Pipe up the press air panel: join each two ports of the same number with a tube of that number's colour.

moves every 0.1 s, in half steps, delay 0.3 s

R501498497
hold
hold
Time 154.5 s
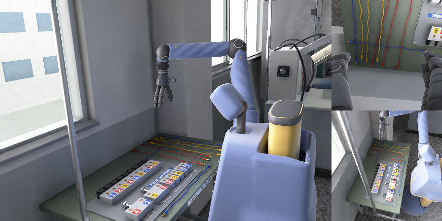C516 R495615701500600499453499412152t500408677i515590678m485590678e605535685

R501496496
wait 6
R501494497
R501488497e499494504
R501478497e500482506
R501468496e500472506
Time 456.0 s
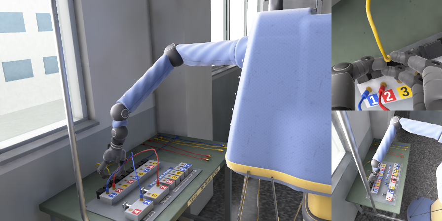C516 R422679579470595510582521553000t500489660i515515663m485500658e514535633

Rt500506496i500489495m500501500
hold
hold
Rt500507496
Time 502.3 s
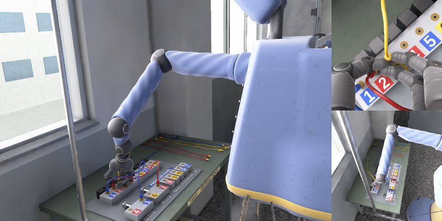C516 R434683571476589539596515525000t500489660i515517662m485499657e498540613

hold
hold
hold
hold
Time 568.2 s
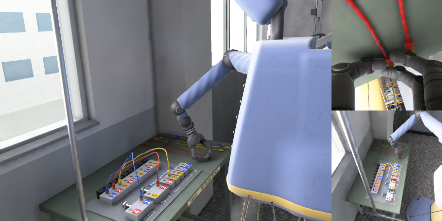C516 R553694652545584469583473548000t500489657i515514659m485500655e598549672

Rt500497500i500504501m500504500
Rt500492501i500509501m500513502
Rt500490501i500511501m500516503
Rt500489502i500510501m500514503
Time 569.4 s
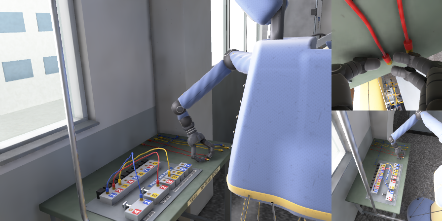C516 R553694652543584468584475548022t500476658i515521660m485520660e599549672

R504498492
R504502492t500497503
R503504495
hold
Rt500497503
Rt500498503
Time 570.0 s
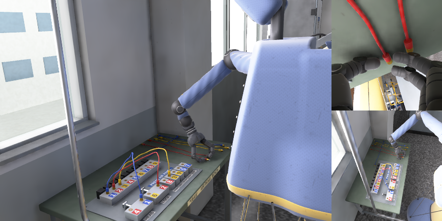C516 R553694651544584468584475548022t500476659i515521660m485520660e599549672

hold
Rt500503501i500496500m500496500
Rt500505500m500495500
Rt500505500i500495500m500495500
Rt500504500i500495500m500495500
Rt500504500i500495500m500495500
Rt500504500i500495500m500495500
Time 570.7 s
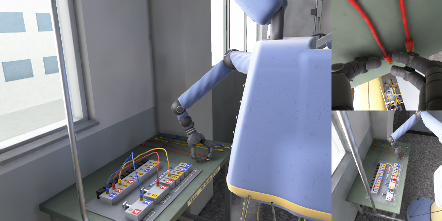C516 R553694651543584468584475549015t500480659i515517660m485517660e599549672

R503502497t500504500i500495501m500495500
Rt500501500i500499501m500495500
Rt500503497i500497499m500498498
Rt500512492i500491495m500492494
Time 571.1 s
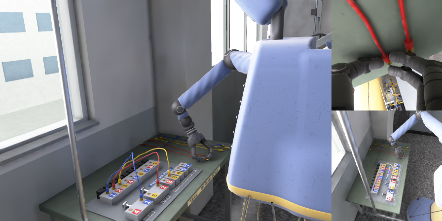C516 R554694651544584469584474548005t500484659i515513659m485511660e599549672

Rt500519487i500484491m500487491
Rt500521486i500482490m500487492
Rt500521485i500479489m500490495
Rt500521485i500478489
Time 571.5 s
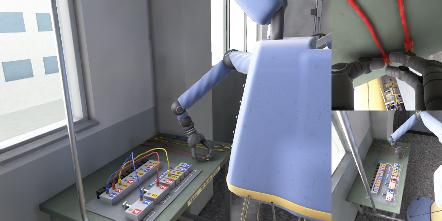C516 R553694651544584469583474548001t500486658i515514659m485504656e598549672

Rt500519488i500477489m500492496
Rt500519487
hold
hold
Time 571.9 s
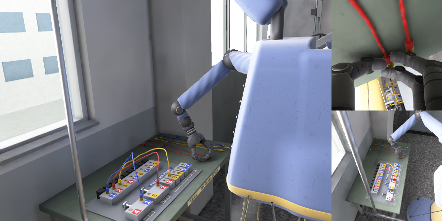C516 R553694651545584469583474548000t500489657i515514659m485499654e598549672

hold
hold
hold
hold
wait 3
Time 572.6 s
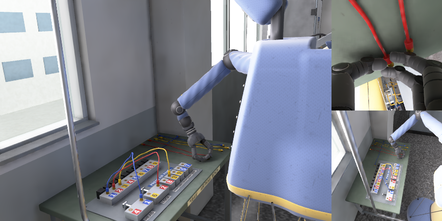C516 R553694651545584469583473548000t500489657i515514660m485499655e598549672

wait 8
Rt500518488i500477487m500492494
hold
hold
hold
hold
hold
hold
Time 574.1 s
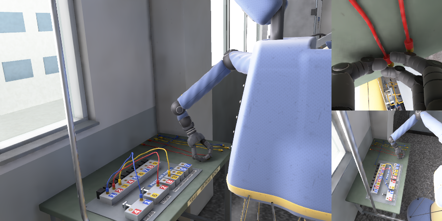C516 R553694651545584469583473548000t500489657i515514660m485499655e598549672

hold
hold
hold
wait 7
Rt500517489i500476486
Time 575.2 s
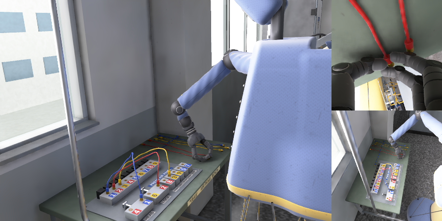C516 R553694651545584469583473548000t500489657i515514660m485499656e598549672

hold
hold
hold
hold
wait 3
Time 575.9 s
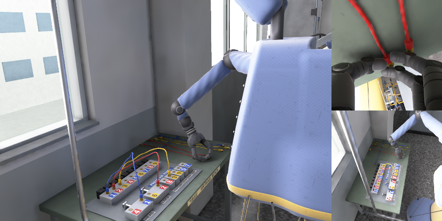C516 R553694651545584469583473548000t500490657i515514660m485499656e598549672

hold
hold
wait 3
R501486497501500502500t500517490i500476485
R497468499501500504500t500514492i500478486m500494495
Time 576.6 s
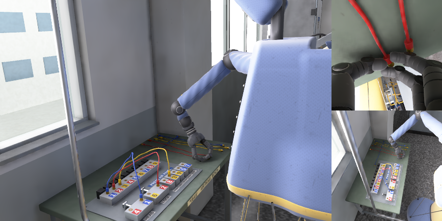C516 R553694651545584469583473548000t500490657i515514660m485499656e598549672

R488440502505500511500t500511494i500480488m500496497
R478416503512500519500t500508497i500483490m500499499e565458501
R470396503516500524500t500504499i500485492m500501500e579454498
R461390502516502524500t500504499i500486492m500502500e574462496
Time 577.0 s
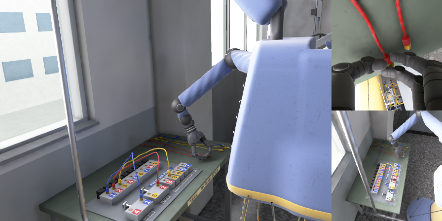C516 R552688652541586471584476548000t500489658i515514660m485499656e604546672

R445392498515502521500i500485491e547466496
R431394494514504519500t500506497i500485490m500500499e522470495
R421402489510504514500i500484490m500499499e491468497
R413404483508504512500t500507496e472462496
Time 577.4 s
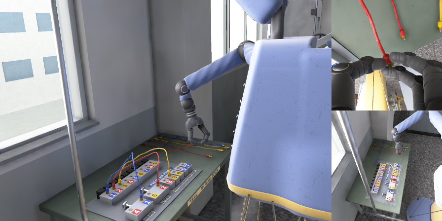C516 R542665653524596482588486545000t500488659i515513660m485501656e620536672

R411406482510506512500t500505498i500485491e463458495
R412410481510506512500t500502499i500488493m500502501e458460494
R408414480508506512500i500490494m500503502e451458492
R402420480510508512500t500502499i500490495e440454489
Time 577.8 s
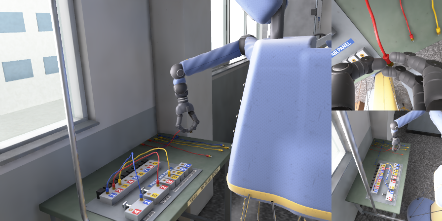C516 R524644651513599490591492540000t500488659i515513660m485501656e616527671

R395434478510508512500t500503498i500490494e425440481
R384444477510508512500t500504498i500489494m500502501e416442478
R382458478510510512500t500506497i500488493m500501501e412464479
R382474476510510512500e407480478
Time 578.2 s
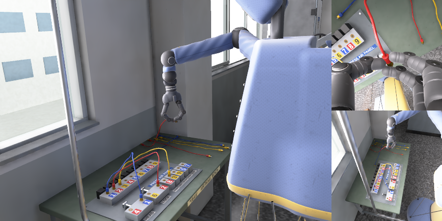C516 R501627647504600497594497535000t500487659i515513660m485501656e602515668

R379488475510510512500t500507496i500487492m500499500e402488476
R375496476512510511500t500508496i500486492e397494471
R377502473512510511500i500486491e394502468
R378508471512508511500m500499499e397506465
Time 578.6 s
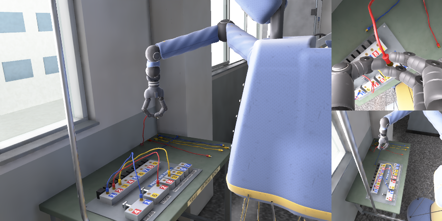C516 R474621642497600504596502528000t500487659i515513660m485501656e580507662

R387520466512504511500e401514464
R398534461509502510500e408530468
R410552453509498510500e414550472
R418570444509494510500e418554471
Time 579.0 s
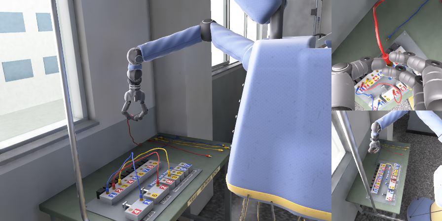C516 R446623636490599512597507523000t500488659i515513660m485501656e556507653

R435584439509490508500
R451592436506486506500
R458598433506484506500
R460598433504484507500
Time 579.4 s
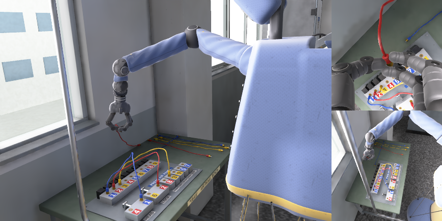C516 R427638624485597517596510527000t500488659i515513660m485501656e537516646

R465598433504482507500e447562472
R469598434504482507500e451560471
R486586435500482508500
R510574438495480510500
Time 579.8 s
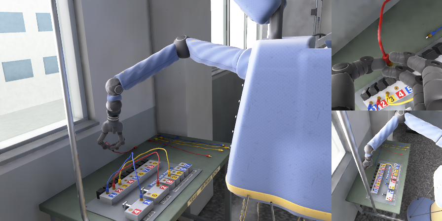C516 R418660610479596518591512539000t500488659i515513660m485501656e523529639

R524550451492482509500
R527532464494486506500
R517516480t500507497
R508506491t500504499i500488493m500502502
